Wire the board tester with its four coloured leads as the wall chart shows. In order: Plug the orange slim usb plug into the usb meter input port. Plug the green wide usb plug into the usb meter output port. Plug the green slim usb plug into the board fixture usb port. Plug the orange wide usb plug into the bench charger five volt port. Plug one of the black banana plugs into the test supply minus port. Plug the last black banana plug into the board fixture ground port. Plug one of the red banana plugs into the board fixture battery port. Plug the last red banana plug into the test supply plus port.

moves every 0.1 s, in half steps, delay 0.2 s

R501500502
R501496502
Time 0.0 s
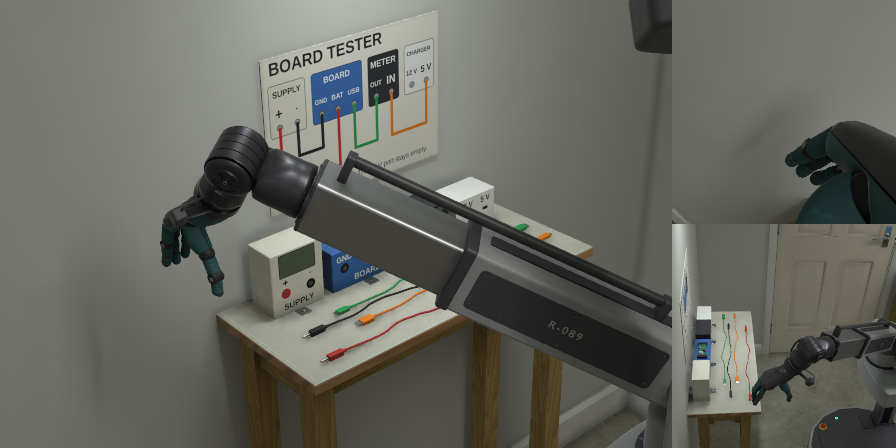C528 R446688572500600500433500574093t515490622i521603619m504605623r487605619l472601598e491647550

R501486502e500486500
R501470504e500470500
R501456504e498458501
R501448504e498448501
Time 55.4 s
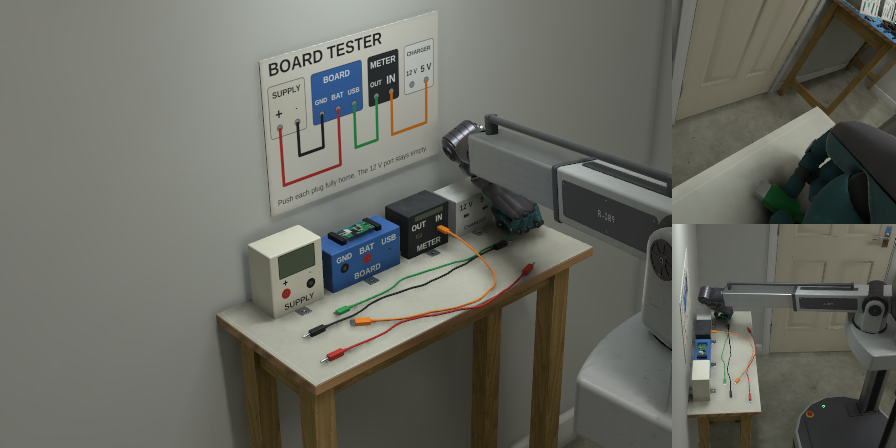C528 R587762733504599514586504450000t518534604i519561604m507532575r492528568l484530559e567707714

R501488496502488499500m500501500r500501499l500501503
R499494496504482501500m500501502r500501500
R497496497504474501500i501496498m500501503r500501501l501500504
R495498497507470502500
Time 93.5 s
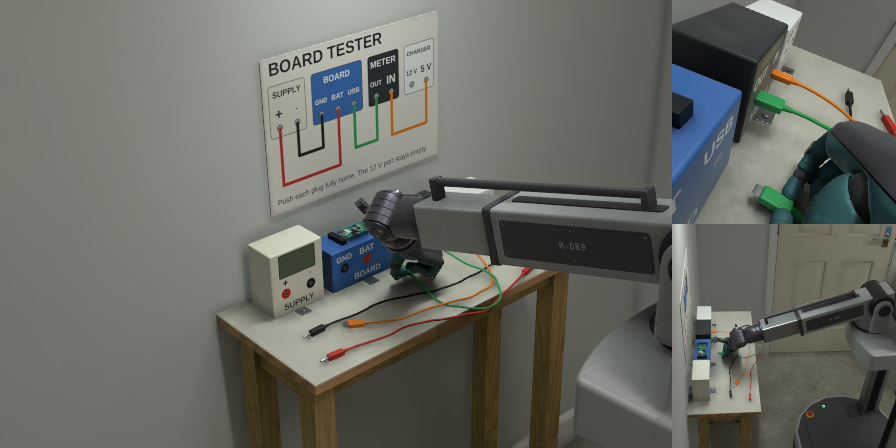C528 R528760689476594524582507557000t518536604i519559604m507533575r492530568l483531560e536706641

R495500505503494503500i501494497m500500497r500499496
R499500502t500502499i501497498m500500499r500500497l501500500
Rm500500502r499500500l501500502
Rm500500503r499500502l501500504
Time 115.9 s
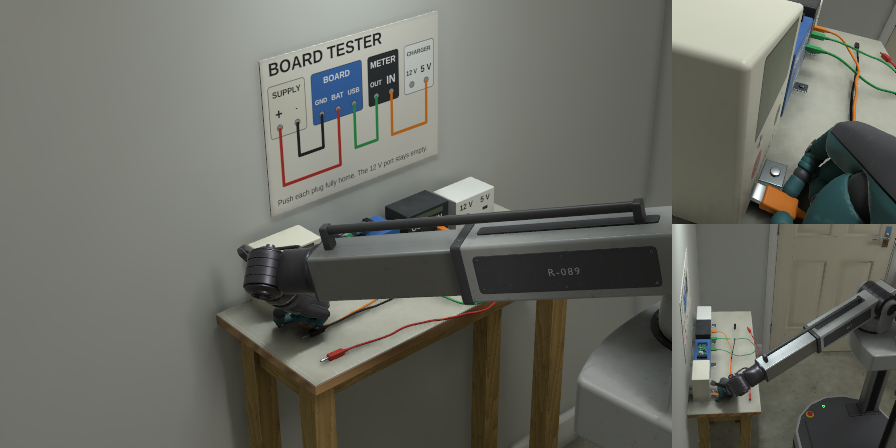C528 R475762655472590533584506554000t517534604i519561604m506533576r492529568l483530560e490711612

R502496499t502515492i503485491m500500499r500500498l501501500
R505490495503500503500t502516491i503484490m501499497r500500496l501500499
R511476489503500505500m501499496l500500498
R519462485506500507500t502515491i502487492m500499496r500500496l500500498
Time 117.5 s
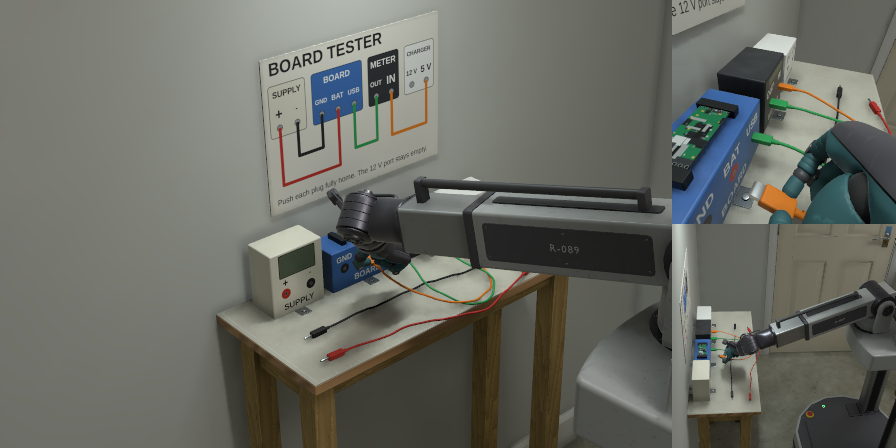C528 R515744677466586538583508555000t518535604i518560605m507533570r492529563l482531557e532696627

R588500572t501515491i501486491
R588504572t502517490i498485490
R587508570t503517489i496486491
R587510570t504517489i502486491
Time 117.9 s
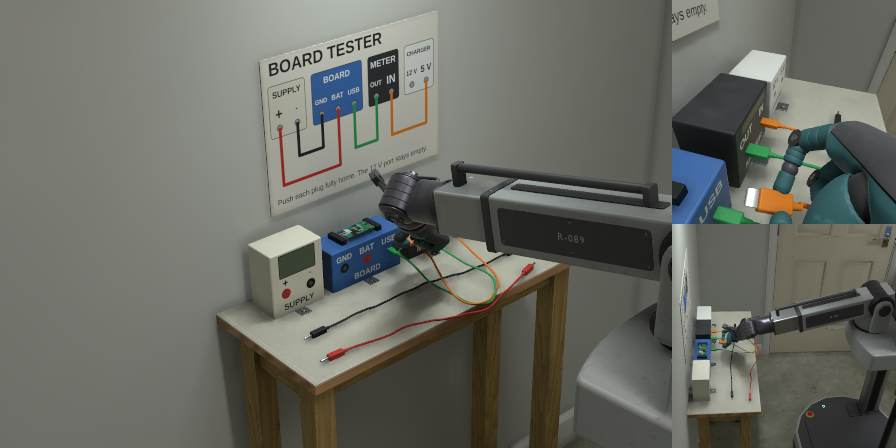C528 R534744692466586538583508555000t516535605i523559604m507533570r492529563l482531557e548695638

R587514570
R587518570
R587518570
R587518570
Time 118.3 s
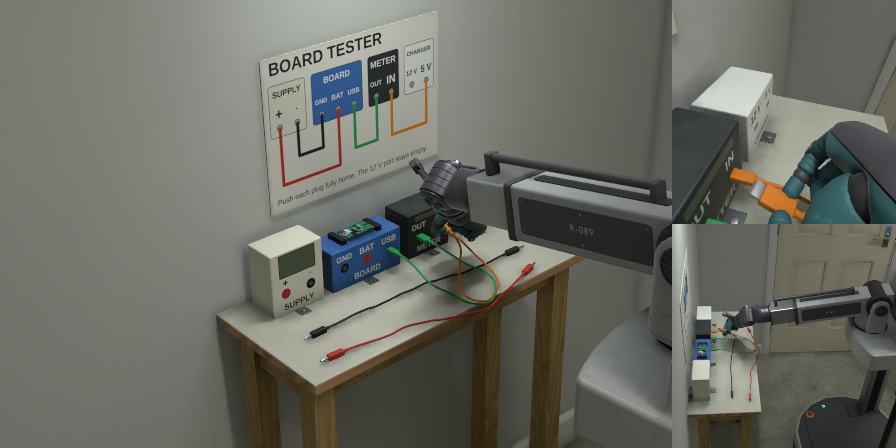C528 R552746706466586538583508555000t519535605i519559604m507533570r492529563l482531557e563698650

R585520568
R580522566
R564524560
R541526553
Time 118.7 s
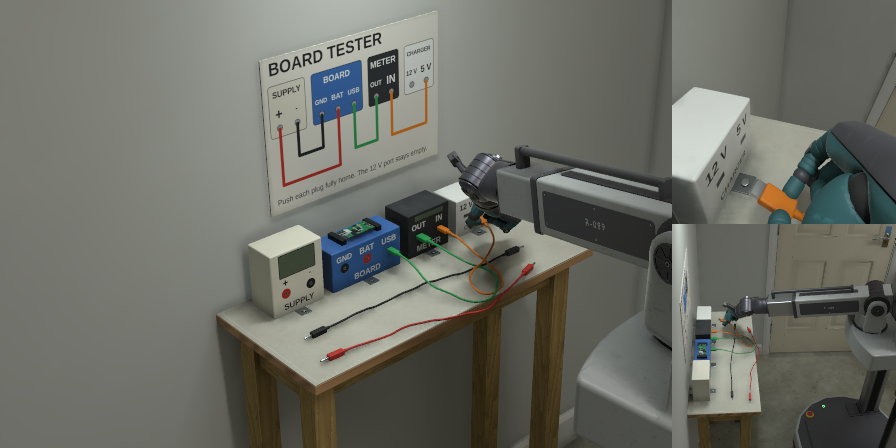C528 R570750720466586538583508555000t519535605i519559604m507533570r492529563l482531557e578701663

R515528541
R500526529
R493516514t501515490i503487493
R495506505t500510493i502492496
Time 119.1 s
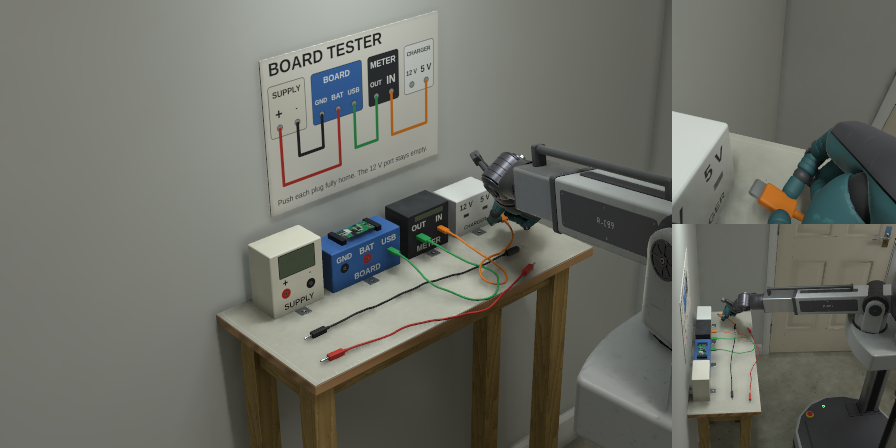C528 R578756730466586538583508555000t519535605i519559604m507533570r492529563l482531557e581706671

Rt500508494i501494497
hold
Rt500508495
Ri502492496
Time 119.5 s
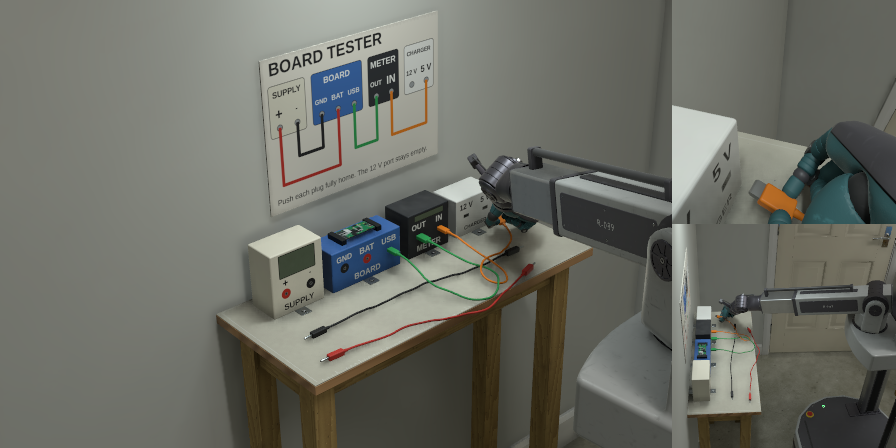C528 R577757731467586539583508554000t518535604i519561605m507533570r492529563l482531557e581707671

hold
hold
hold
hold
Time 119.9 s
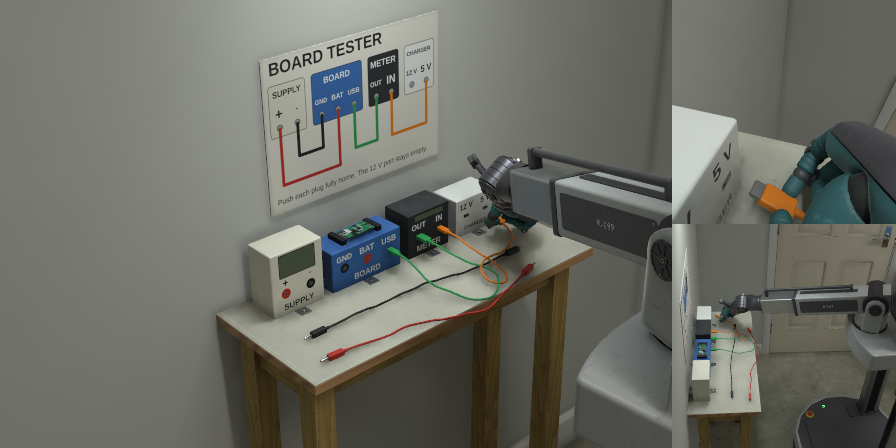C528 R577757731467586539583508554000t518535604i519561605m507533570r492529563l482531557e581707671

hold
R496500507502494499500
R493500512504488499500
R492500515506486500500
R492500515506488500500
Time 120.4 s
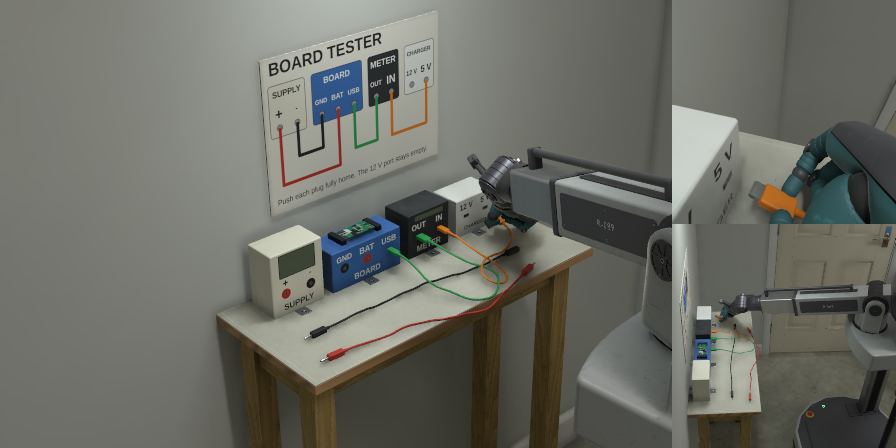C528 R576757732466586539582507557000t518535604i519561605m507533570r492529563l482531557e581707672

R493500512504492499500
R494500510502496499500
R494500508
R496498507
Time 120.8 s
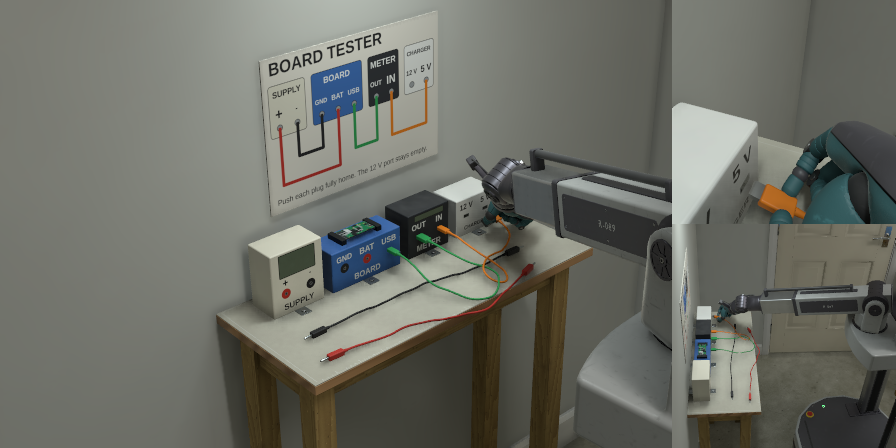C528 R575757734463585539577505563000t518535604i519561605m507533570r492529563l482531557e582708673

R495496503
R496496501i501491495
R496496499t501507496i501492496
R496496499
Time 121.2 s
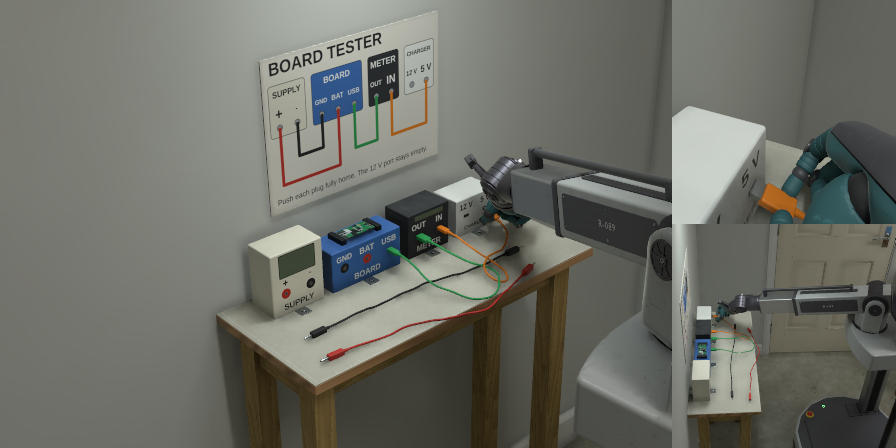C528 R574756735463584539577505563000t518535604i519561605m507533570r492529563l482531557e581708673

R496494501498498499500t501508495i501491495
R496494501495498495500t501510494i501489494
R497494503490500492500t501511493i502488493
R499494502487500489500t502513492i503486492
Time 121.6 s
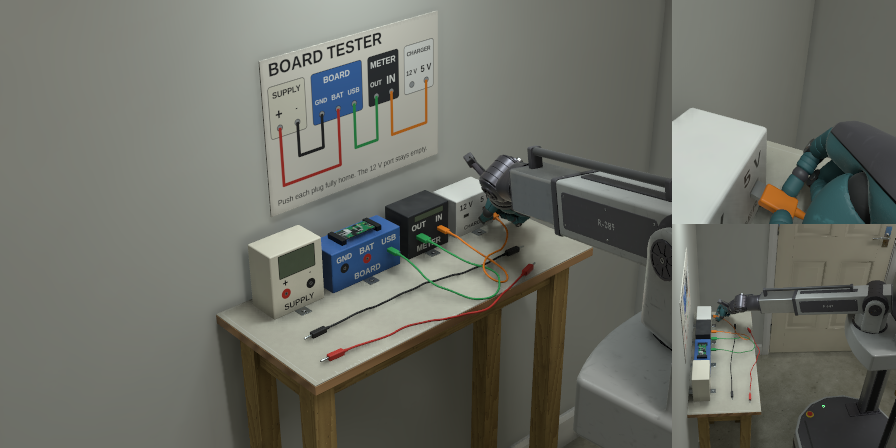C528 R574755735463585538577505564000t518535604i519561605m507533570r492529563l482531557e581706674

R499492502486500487500t502514491i503485491
R499492502486500487500t502516490i503484490
R497494503487500491500
R497496503490500494500
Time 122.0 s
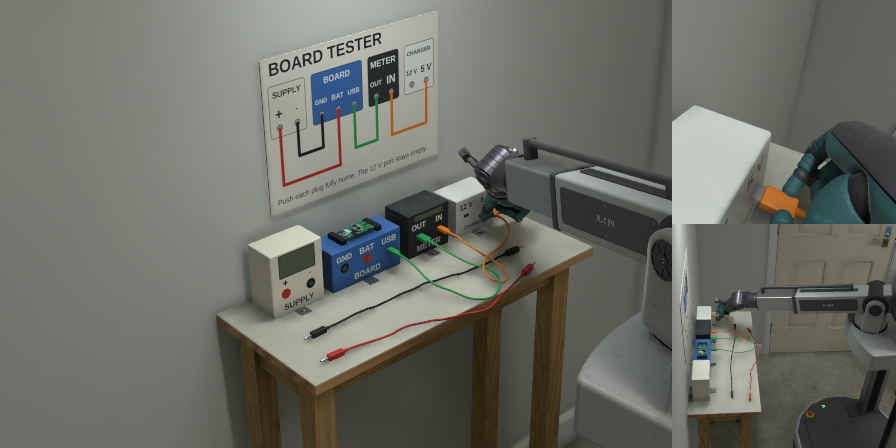C528 R574754735470591530578505563000t518535604i519560604m507533570r492529563l482531557e578703678

hold
hold
hold
R496500501t504521486i505480486
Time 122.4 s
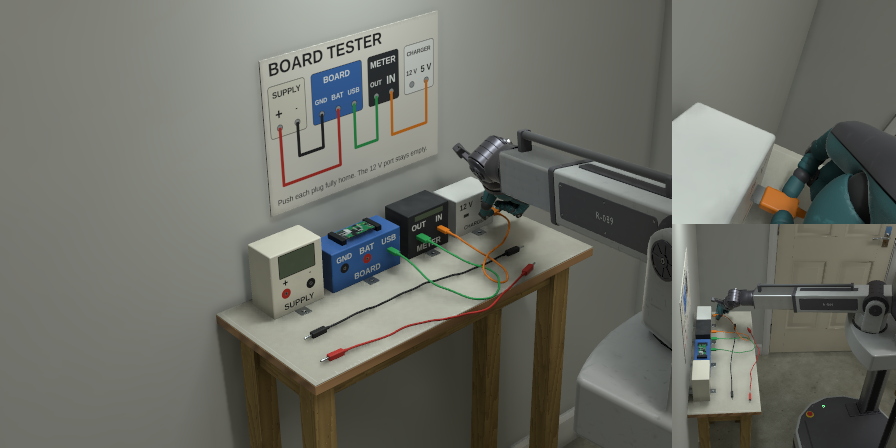C528 R574753735473593525578505562000t517535604i519560604m507533570r492529563l482531557e577701679

R493500504t504522485i505479485
R491500505
R489500507t504522484
R488500508
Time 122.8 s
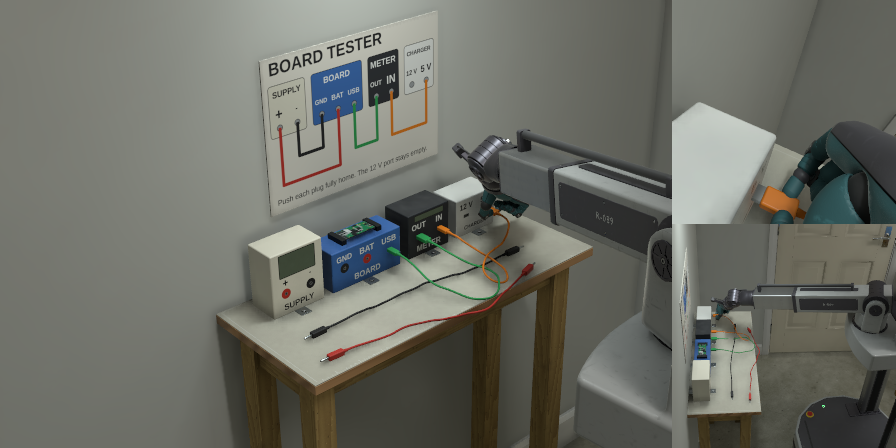C528 R574753735473593525578505562000t517535604i519560604m507533570r492529563l482531557e576701680

R484500509
R484502509
R482502511499498498500
hold
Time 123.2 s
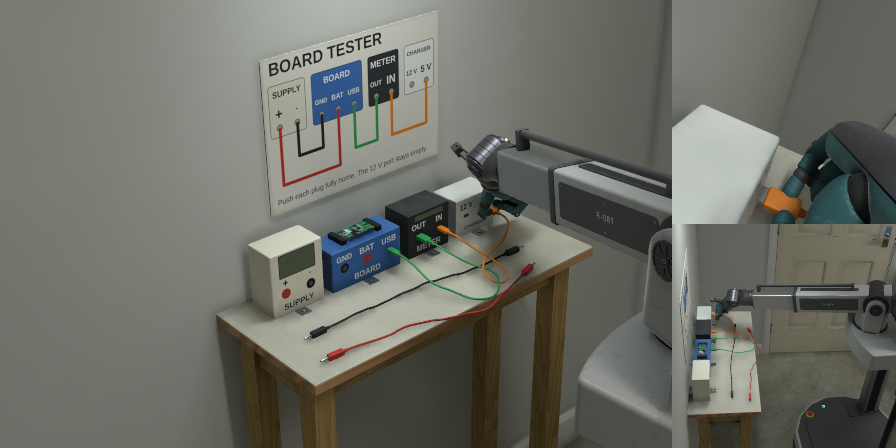C528 R573753735473593525578506562000t515536604i519560604m507533570r492529563l482531557e576701680

Rt505521485i505478483
hold
hold
hold
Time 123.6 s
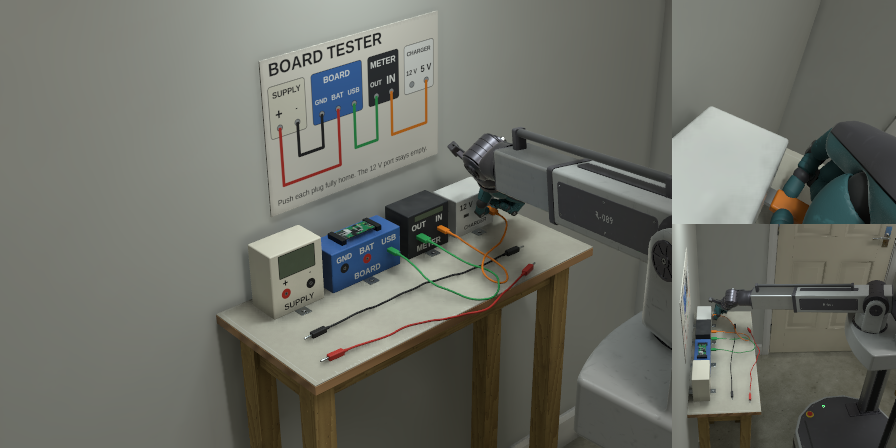C528 R572753736474593525578505562000t517536604i519560604m507533570r492529563l482531557e575701681

hold
R491502505
hold
R491502505
hold
R491504505
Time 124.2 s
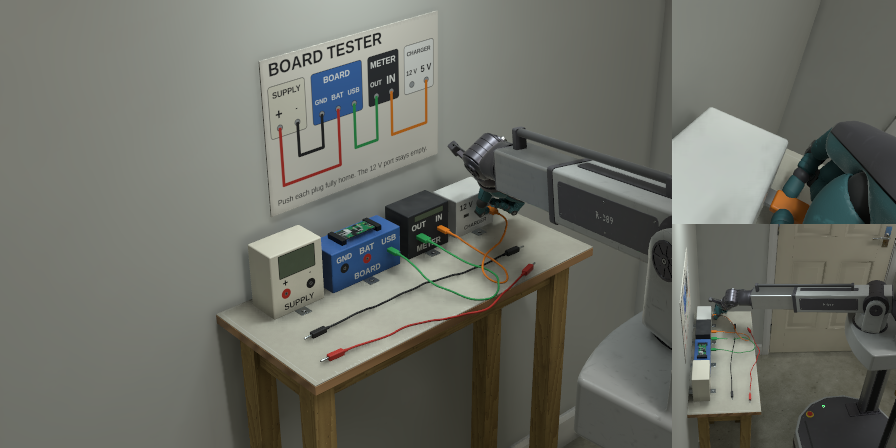C528 R572753736474593525578505562000t517536604i519560604m507533570r492529563l482531557e575701681

R489506507
hold
R489504507
R489502507
hold
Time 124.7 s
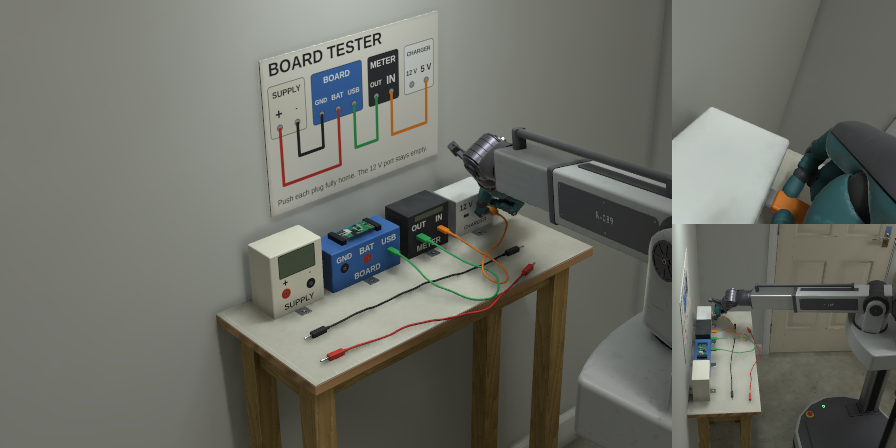C528 R572753737474593525578505562000t517536604i519561604m507533570r492529563l482531557e575701682

hold
R496502501t502516490i504482488
R501502496t501506497i501494497
R503502495t499500500i500501500r500499500
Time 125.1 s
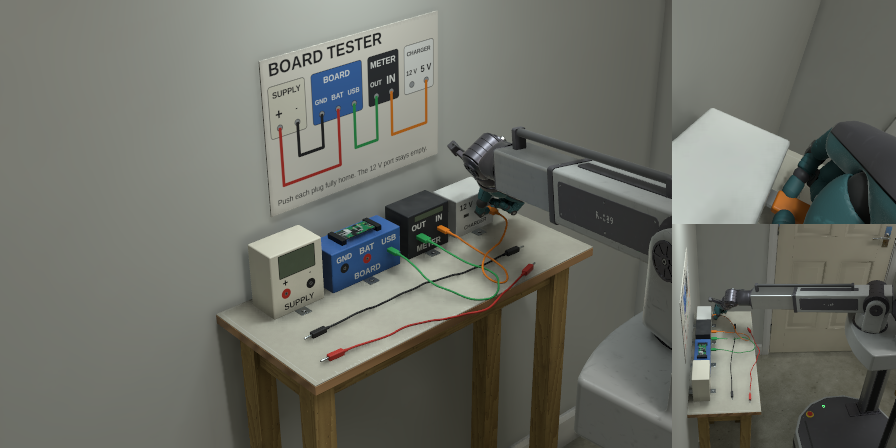C528 R572753737474593525578505562000t516536604i519561604m507533570r492529563l482531557e575701682

Rt499499500r500500499
Rr500501500
Rt500499500i500500499r500501500
R508502492t500497500i500502500
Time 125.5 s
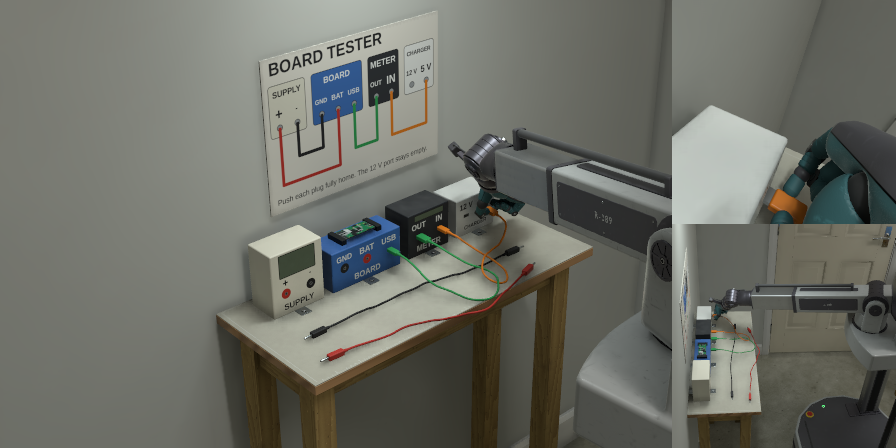C528 R572753736474593525578505563000t516535605i518563605m507533570r492529564l482531557e575701681

R516502483t500495501i500503500
R520502480
R516502483t500498499
R510502491m500501507r499500503l500500505
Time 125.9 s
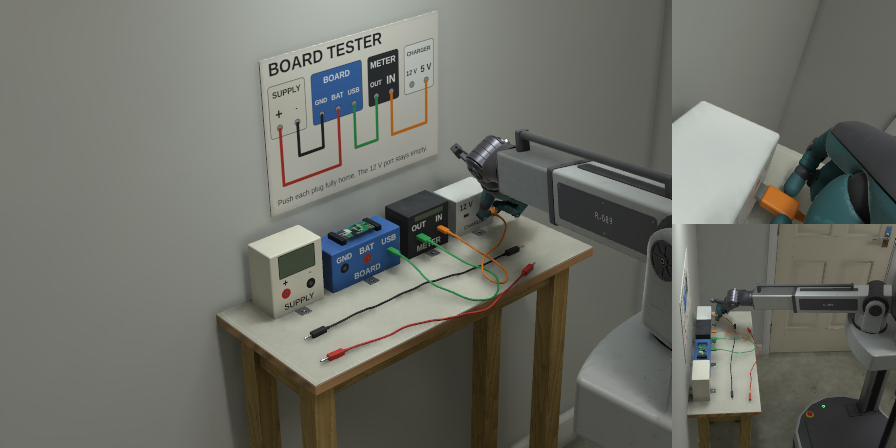C528 R575753734474593525578505563003t516531605i518565605m507533570r492529564l482531557e578701678

Rt501501499m500501511r499502506
Ri500499500m499502511r499501509l500501509
Rm499503510r500501506l500501505
R498500501
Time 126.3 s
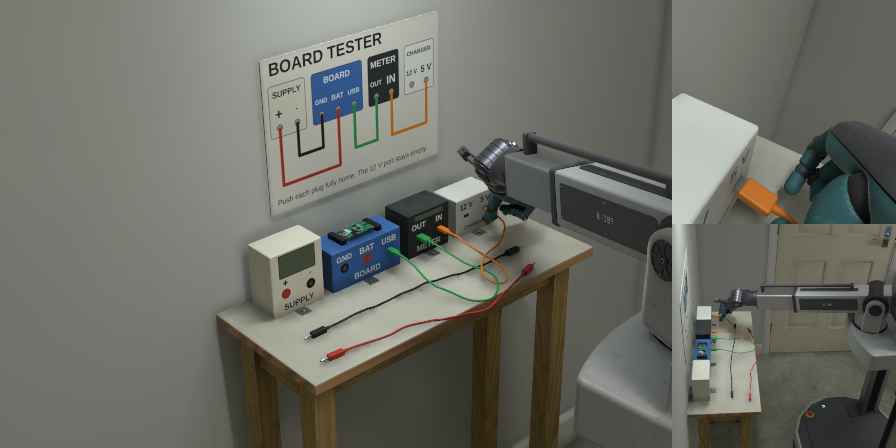C528 R577754732474593525578505563005t517530604i518566605m507533578r492530569l482530561e579701677

R496502499m500501503r500501503l501500505
R491506498m500501502
R493506498m500501502r500500504l500501504
Rl500501502
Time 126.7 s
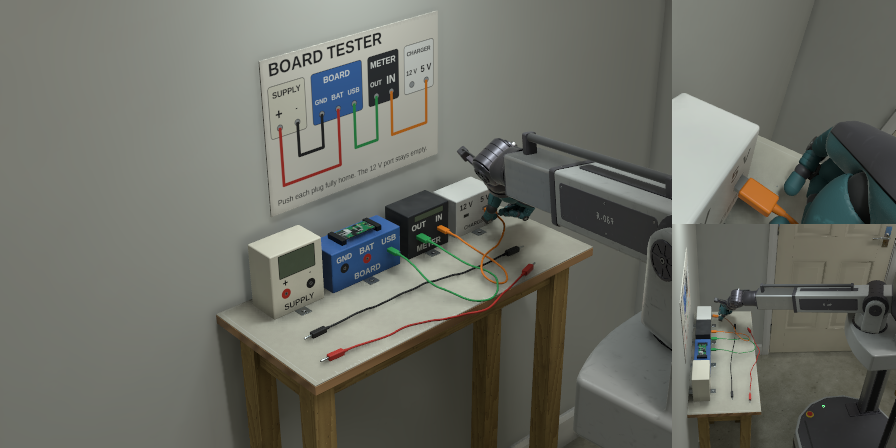C528 R576754732474593525578505563005t517530604i518565605m506536585r492531575l482531567e578702676

hold
Rl500501502
Rt500502500i500498500
Rt500505500i500495499
hold
Ri500495499
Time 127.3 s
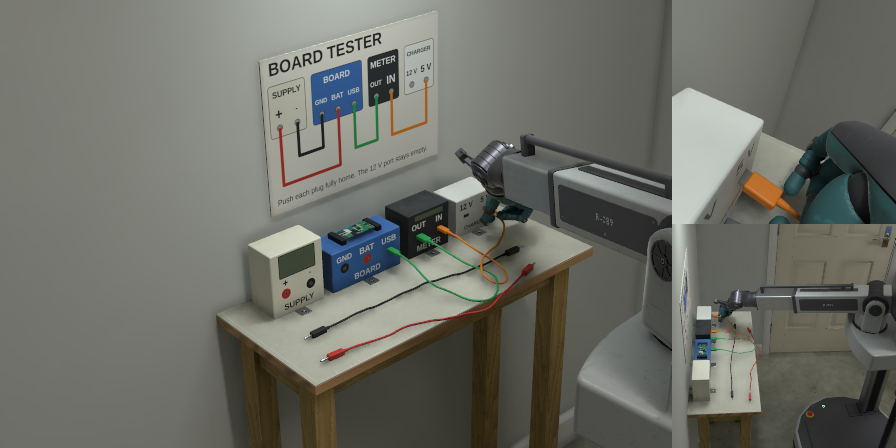C528 R575755731474593525578505563004t517531604i518564605m506536587r492531578l482532570e578702676

Ri501495499
Rt500501500i501495499
Rt500502500i500498500
Rt500503500i500501500
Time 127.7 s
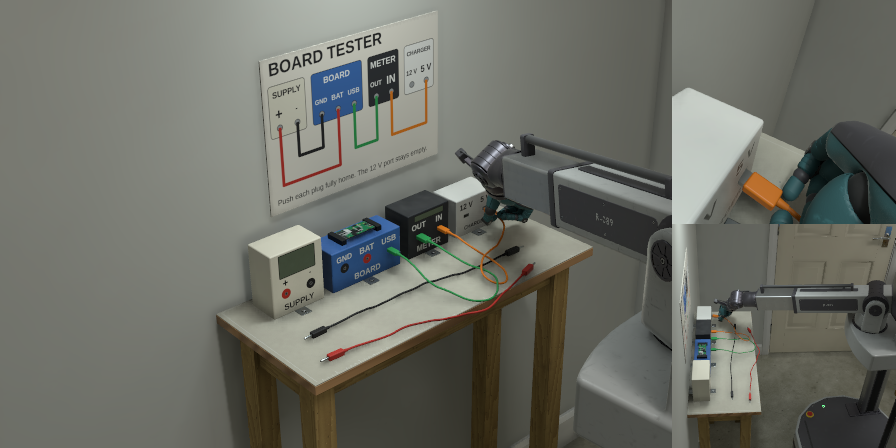C528 R575755731474593525578505563000t517536604i519558604m506536587r492531578l482532571e578702676

Rt500502498i500497498l501500500
Rt500503498i501494497m500498496r500499496l501499497
Rt501502498l502499496
Rt501503499m500498496r500499496
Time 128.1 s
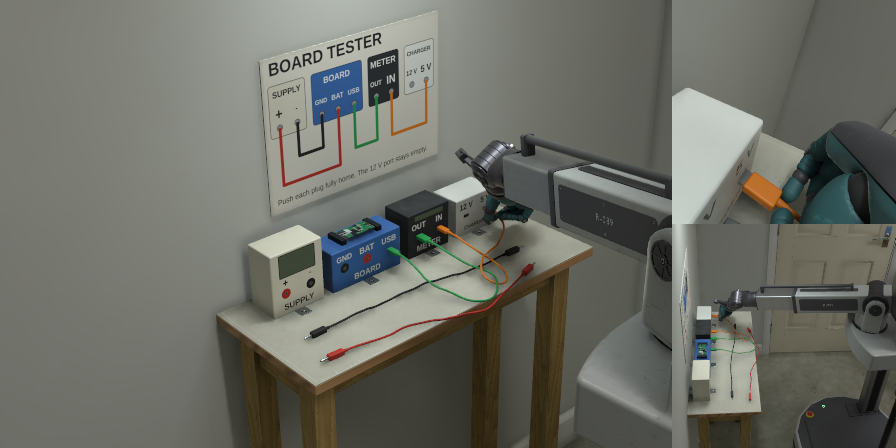C528 R575755731474593525578505563000t517537604i519557604m506537587r492531578l482532570e578702676

Ri501496498m500498496r500499496l502499496
Rt500504498m500498496r500499496l501499496
Rt500505498i501495497m500499496r500499496l501499496
Rt500506497i501494496m500499496r500499496l501500496
